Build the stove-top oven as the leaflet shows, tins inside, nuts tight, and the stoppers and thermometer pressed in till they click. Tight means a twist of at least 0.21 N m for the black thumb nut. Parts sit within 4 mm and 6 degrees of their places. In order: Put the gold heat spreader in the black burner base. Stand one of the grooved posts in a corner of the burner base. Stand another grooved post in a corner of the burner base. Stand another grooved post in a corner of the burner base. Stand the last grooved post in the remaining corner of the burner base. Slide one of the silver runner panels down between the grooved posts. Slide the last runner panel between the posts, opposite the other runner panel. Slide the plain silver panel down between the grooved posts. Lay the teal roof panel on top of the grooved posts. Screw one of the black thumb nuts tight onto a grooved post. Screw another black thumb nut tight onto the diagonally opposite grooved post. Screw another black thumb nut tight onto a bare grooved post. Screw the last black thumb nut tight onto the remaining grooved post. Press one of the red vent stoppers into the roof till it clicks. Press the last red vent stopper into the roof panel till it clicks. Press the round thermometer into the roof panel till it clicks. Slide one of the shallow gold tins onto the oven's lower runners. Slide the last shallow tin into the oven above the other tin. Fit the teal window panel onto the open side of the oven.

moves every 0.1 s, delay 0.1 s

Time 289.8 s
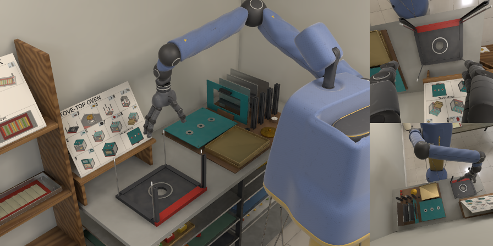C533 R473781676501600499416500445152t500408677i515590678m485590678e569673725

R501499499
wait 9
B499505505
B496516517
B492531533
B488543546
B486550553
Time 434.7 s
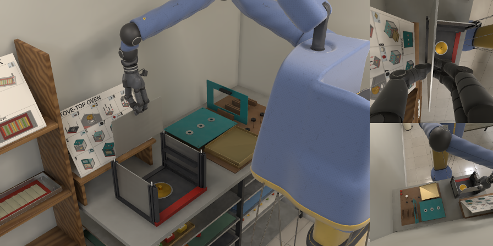C533 R443764682507600494572491431000t500490676i515510678m485510677e538641717

hold
hold
hold
R500500499
R500503499499500501500
R500505499
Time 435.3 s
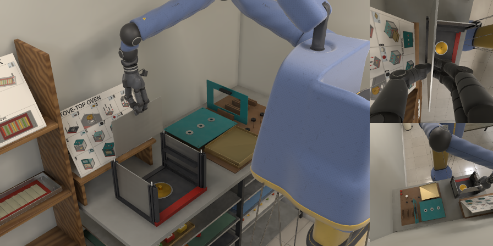C533 R443765683507600494572491431000t500490676i515510678m485510677e538641717

R500504499
R500504498
R500506498t500529484i500476488m500477489
R501508498
R500509498
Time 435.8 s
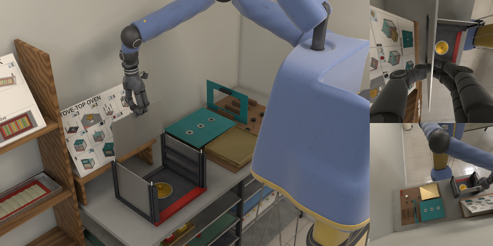C533 R443768683506600493572491431000t500490676i515510678m485510677e538644719

R500505498
hold
hold
hold
R500509499500500499500
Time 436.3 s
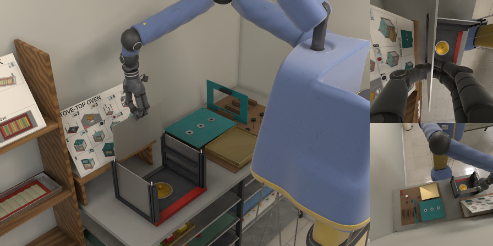C533 R443771683506600493572491431000t500490676i515510678m485510678e537646719

R499522500
R498534500499500499500
R498539500e489529499
R500544499e489530498
R501546498e490532499
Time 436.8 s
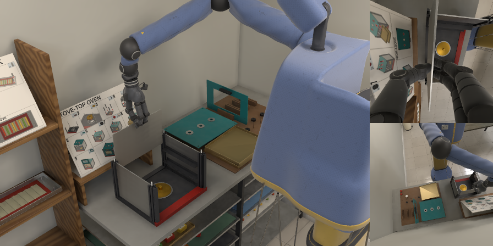C533 R442784684508599492572489431000t500490676i515510678m485510678e534655719

R501547498e490535499
R501546498e490535498
R501540498e491532497
R501532499e493526497
R500522498e495519497
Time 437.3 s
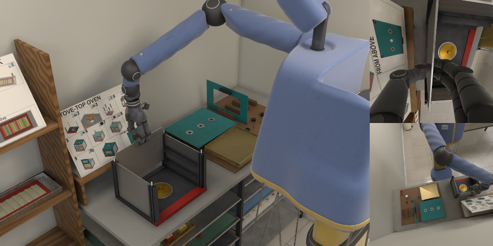C533 R442808683508599492572489431000t500490676i515510678m485510678e530670719

R501514498e496513497
R501505499
hold
hold
hold
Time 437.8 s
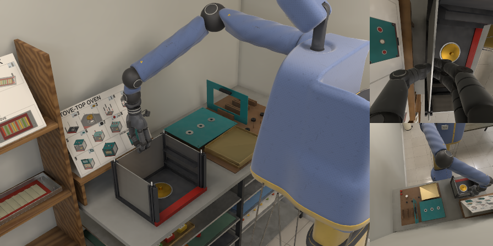C533 R442816683507599492572489431000t500490676i515510678m485510678e529675718

R500499498t500515493i500488495m500488495
Rt500499500i500499500m500499500
Rt500499500i500501500m500501500
R500498499t500498500i500503500m500503500
Rt500498499i500504499m500504499
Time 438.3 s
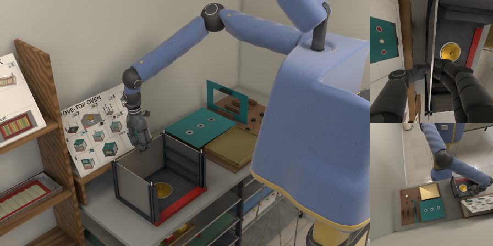C533 R442816683507599492572489431002t500487677i515512679m485512678e529675718

Rt500492499i500508499m500508499
Rt500491500m500508500
Rm500505500
Ri500503501m500502501
hold
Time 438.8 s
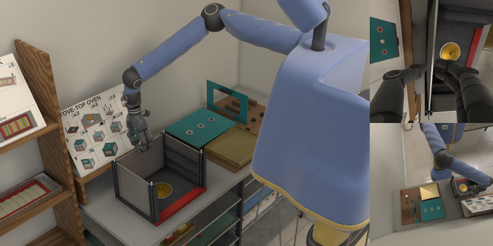C533 R442816683507599492572489431019t500478677i515520678m485520678e529675718

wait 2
R500494499
R501484500
R505472505
R510462514
R515458520
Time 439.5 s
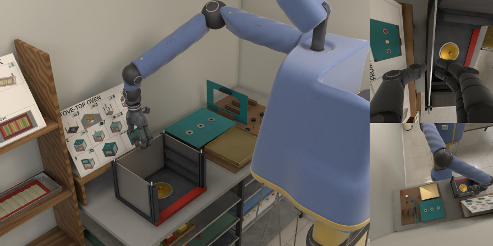C533 R443810684507599492572489431020t500478677i515521678m485520678e531671720

R516459522500500500500
R515467520
R511475515e511482506
R506485508e505488501
R502492502e500497499
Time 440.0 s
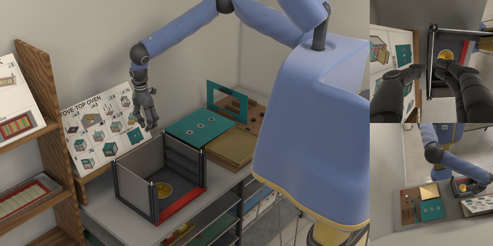C533 R450792695506599492572490431020t500478677i515521678m485520678e541658728

R501498499
R500499499501500500500
hold
hold
R500498498t500497501i500503501m500504501
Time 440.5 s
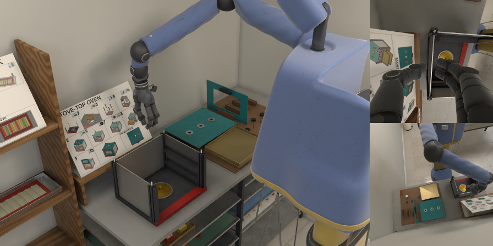C533 R451791696507600493572490431020t500478677i515521678m485520678e542656728

Rt500480506i500520505m500520505
Rt500457506i500539505m500539505
Rt500440500i500558500m500558500
Rt500450494i500551495m500552495
Ri500533494m500533494
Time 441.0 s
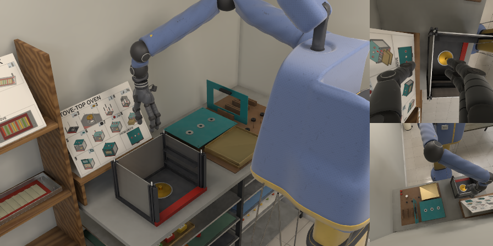C533 R450791696507600493572490431097t500438684i515557684m485557684e542656728

Rt500488496m500514496
hold
hold
R505501504t500508500i500492500m500492500
R509503511t500512500i500489500m500489500
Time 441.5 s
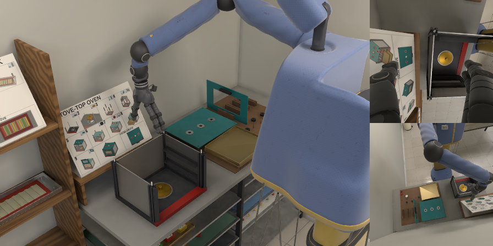C533 R450791696507600493572490431152t500408677i515590679m485590678e542656728

R512505515t500511499i500490499m500489499
R512505515t500509499i500491499m500490499
R512505515t500507499i500490499m500489499
R512504515501500501500t500507500i500489500m500488500
R512504515t500506500i500488500m500488500
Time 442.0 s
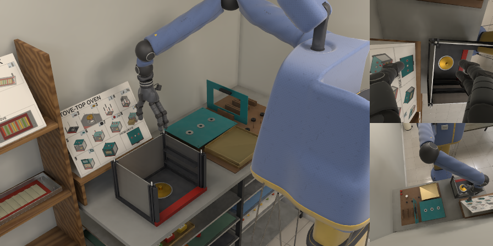C533 R456793704507600493572490431126t500424676i515573678m485572678e547657733

R512504516t500507500i500488500m500487500
R512505516t500507500i500488500m500488500
R512506516t500508500i500488500m500488500
R512505515t500509500i500488500m500488498e507502506
R511505515501500500500t500509500i500488496m500488493
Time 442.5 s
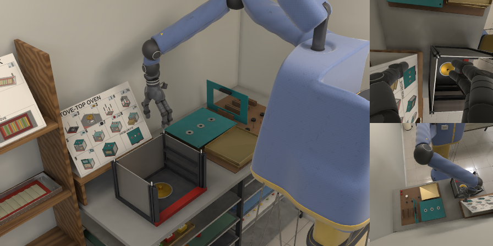C533 R462796713506600494572491431098t500434676i515556678m485554678e553658739

R511504515t500509500i500488490m500488488
R512505515t500510500i500487484m500489485
R512504516t500510499i500496492m500496492
R512504516501500501500t500512492i500496493m500497494
R512504516t500512487i500498496
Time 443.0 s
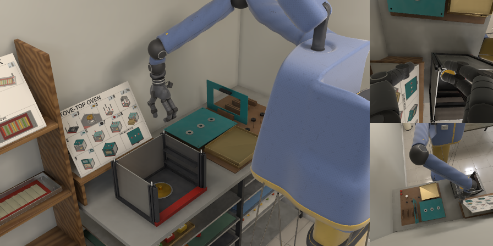C533 R468800722506600494572492431064t500449676i515536664m485536663e558659743

R512505515t500511485i500499498m500499500
R512505515t500510496i500495497m500496498
R512505515t500498502i500500498m500500499
R512504515t500499499i500500499e511510509
R512504516t500499494i500502500e514517512
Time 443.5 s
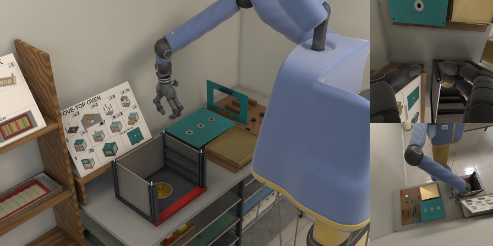C533 R474803731505600495572493431045t500465664i515533660m485533660e565660747

R512505516501500501500e513516511
R512505516t500501497
R511504515
R511504515
R512504515
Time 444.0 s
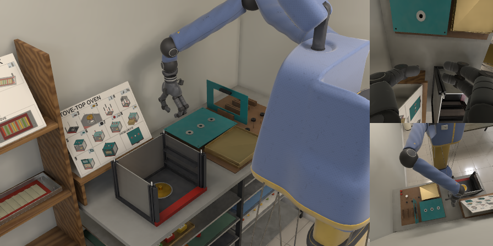C533 R480806740504600495572494431048t500464659i515534660m485535660e572665753

R512505515
R512505516501499501500
R512504516e513512508
R512504516e516518510
R512504516e513515508
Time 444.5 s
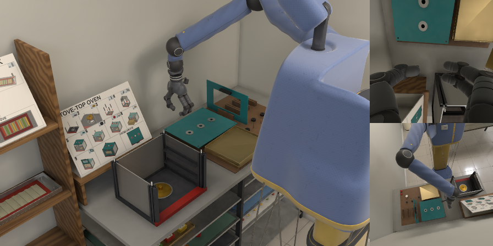C533 R486809749503600496573495431048t500464659i515534660m485535660e579667757

R512505516e510511506
R512505515501500500500e507507504
R512505515
R511503515
R511504515
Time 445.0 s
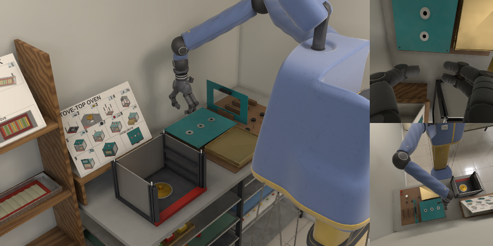C533 R492812759503600497573495431048t500464659i515534660m485535660e585671760

R512504516501500501500
R512504516
R512504515e511511505
R512504515e512519506
R512505515
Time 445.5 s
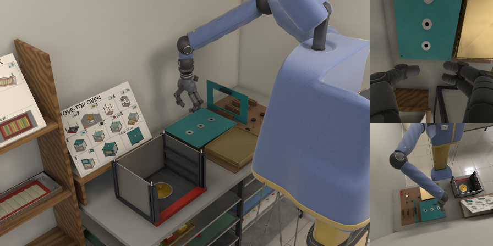C533 R498815768502600497573497431048t500464659i515534660m485535660e592673763

R512505516
R511505516501500501500
R511505515
R512506514501500500500
R512507514
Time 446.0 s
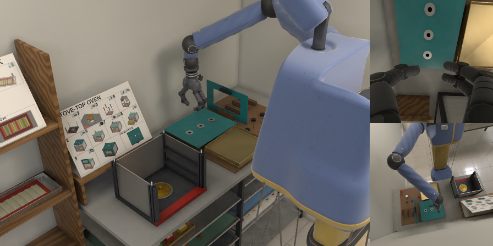C533 R504819777501600498573497431048t500464659i515534660m485535660e598678765

R511508515
R510509514501500501500
R510511513
R510512512
R508513511
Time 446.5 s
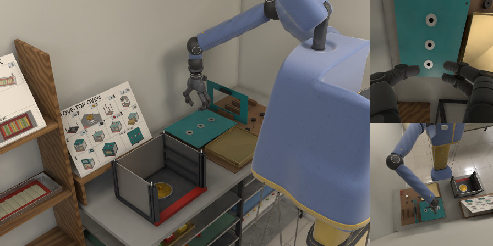C533 R509824785501600498573498431048t500464659i515534660m485535660e602681766

R507515509
R507517508
R506517507
R505518505
R504518504e494514498
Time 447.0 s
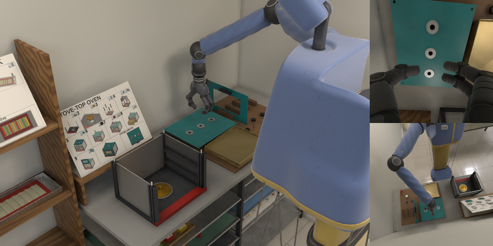C533 R513833790501600498573498431048t500464659i515534660m485535660e602687767

R503519502e492514498
R502519501
R501520500
R501518499
R501517499
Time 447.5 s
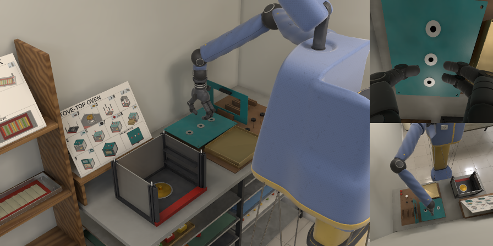C533 R514844792501600498573498431048t500464659i515534660m485535660e600693766

R501510499
hold
hold
hold
hold
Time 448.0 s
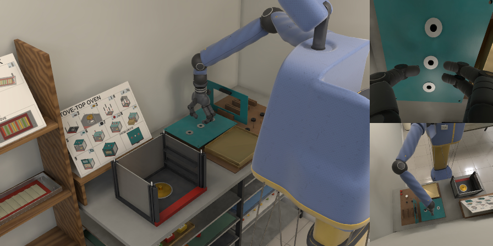C533 R515849793501600499573498431048t500464659i515534660m485535660e599697766

hold
hold
R499498499
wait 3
R500507499501501500500
R499515500
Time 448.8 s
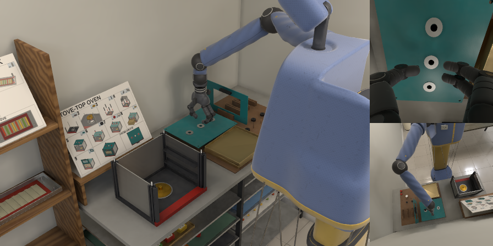C533 R514849793501600499573499431048t500464659i515534660m485535660e599697766

R499520500
R499517500
R500513498e498520497
R500508498e501520498
R501503499
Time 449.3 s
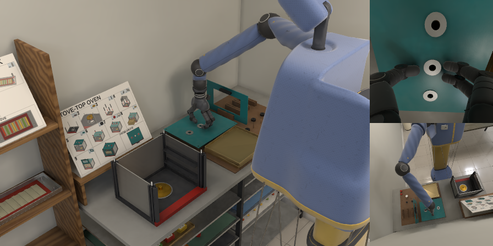C533 R514858793501600499572499431048t500464659i515534660m485535660e597704764

R500500498
hold
hold
R500499499
hold
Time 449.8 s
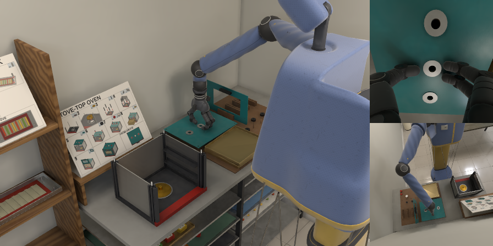C533 R514859793501600499572499431048t500464659i515534660m485534660e597706764

hold
R500500499m500500501
hold
R500501499
hold
hold
Rt500504500i500495500m500495500
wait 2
Rt500506501i500496501m500496501
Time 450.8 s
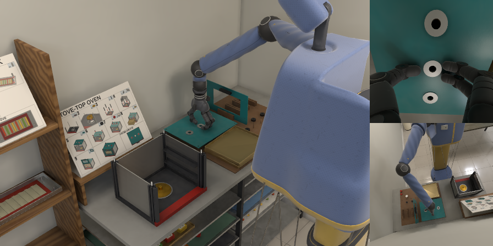C533 R514859793501600499572499431042t500467658i515532660m485532659e597707764

Ri500496501m500496501
R501500498501500500500i500496501m500496501
Rt500503500i500495500m500495500
Ri500495500m500495500
Rt500503500i500500501m500495500
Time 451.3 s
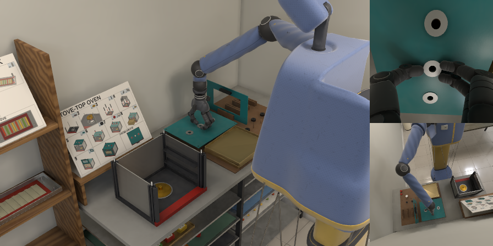C533 R514859793501600500572499431031t500472659i515527660m485526660e597706764

Rt500501498i500497499m500498499
Rt500509495i500491496m500492496
Rt500516491i500486493m500486493
Rt500518490i500484493m500485493
Rt500519490i500483493m500483493
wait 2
R500497499
R500493499
R499488499
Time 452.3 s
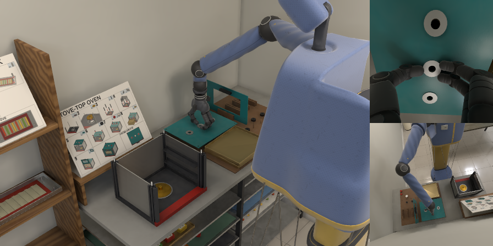C533 R514859793501600500572499431030t500473659i515525660m485525660e597706764

R499482499
R500475498
R501466498
R500454499
R500447499
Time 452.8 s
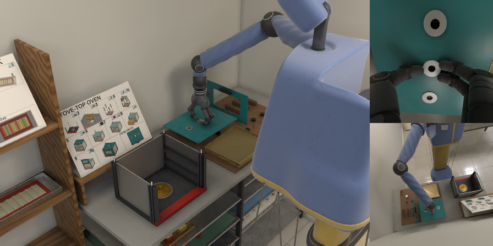C533 R514850793500600500572500431030t500472659i515525660m485524660e601700766

R500442499
R500440498e508466503
R499439497e507465501
R499438497e506469500
R498440493e505472499
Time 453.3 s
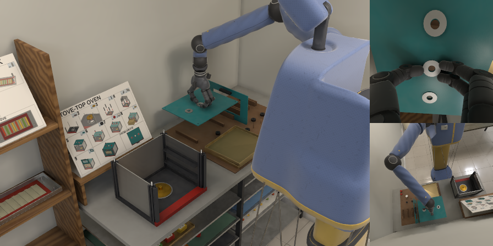C533 R514821793500600501572500431029t500472659i515525660m485524660e608683768

R494440488e503472498
R492445479e500474497
R489448471e496475496
R485456462e491479495
R482465455e488485495
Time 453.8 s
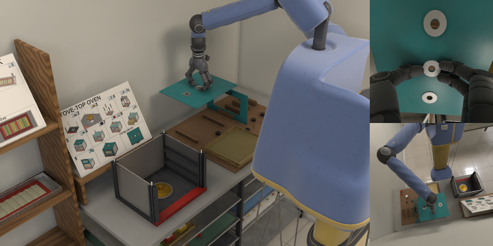C533 R511793786500600501572500431029t500472659i515525660m485524660e612667767

R479475449e482488494
R478483446e479493494
R478491444e476498494
R478495444e475501494
R478497444e472492491
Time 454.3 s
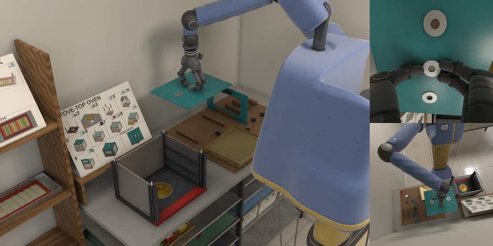C533 R501782760500600501572500431029t500472659i515525660m485524660e604661764

R479498444e467486487
R479497444e468489487
R479497444e468498488
R478498444e468501488
R478498445e467503487
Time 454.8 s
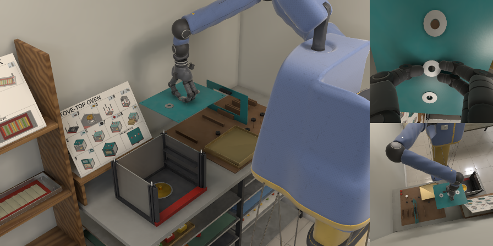C533 R490782732501600501572500431029t500472659i515525660m485524660e587656758

R479498445e465504485
R479497445e465505484
R478497444e464504482
R478498444e463505480
R478498444e464504479
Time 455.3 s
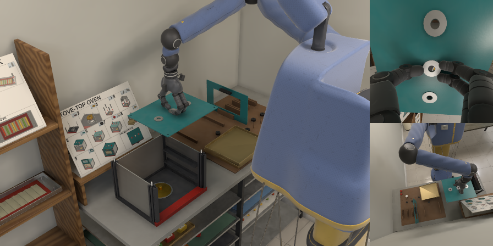C533 R479782704501600500572499430029t500472659i515525660m485524660e569657749

R479499445e464504477
R479502445e464507476
R480507446e464510475
R482520452e465519476
R485531460500500501500e470526480
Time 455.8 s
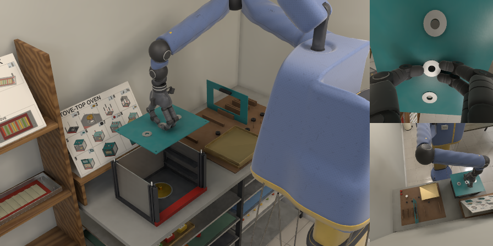C533 R468783675501600500572499431029t500472659i515525660m485524660e549659735

R491539473e478531487
R495538485e486530493
R499531494e493524498
R501522498e497517500
R500510499e498509499
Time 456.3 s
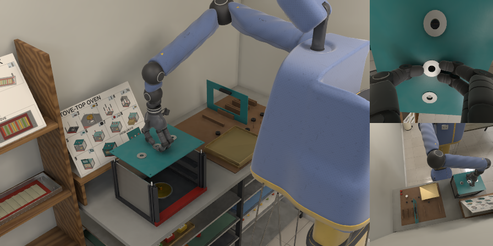C533 R463802663501600500572499430029t500472659i515525660m485524660e538672728

Re499505499
R500498498
hold
hold
hold
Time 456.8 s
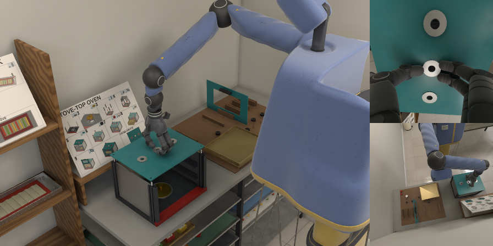C533 R463805663500600500572500431029t500472659i515525660m485524660e538674728

hold
hold
hold
R501498498
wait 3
R500501497
R501504496501499501500
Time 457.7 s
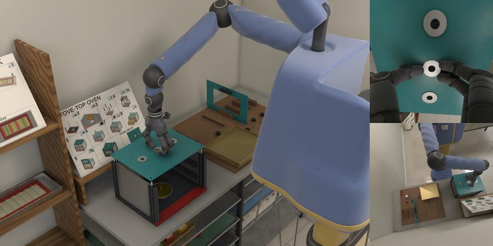C533 R464805663500600500572500430029t500472659i515525660m485524660e538674728

R501505497
R500503498
R500503499
R500504498
R500506498t500520488
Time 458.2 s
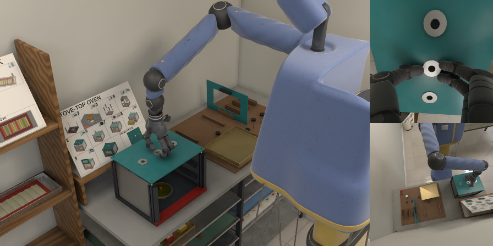C533 R464809662500600501572501431029t500472659i515525660m485524660e537676728

R500507498
R500507499
R500506499
R500503498
R500500498
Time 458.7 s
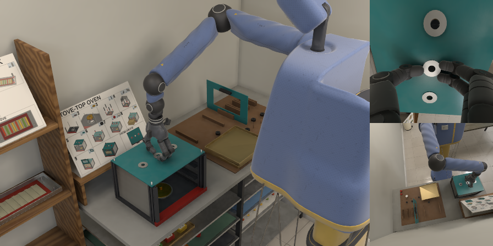C533 R464813662500600501573501431029t500472659i515525660m485524660e537679728

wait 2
R500500499t500511495i500492497m500492497
Rt500500501i500499500m500499500
Rt500498500i500501500m500501500
Rt500497500i500503500m500503500
Rt500495500i500505500m500505500
Ri500505500m500505500
Rt500496500i500505501m500505501
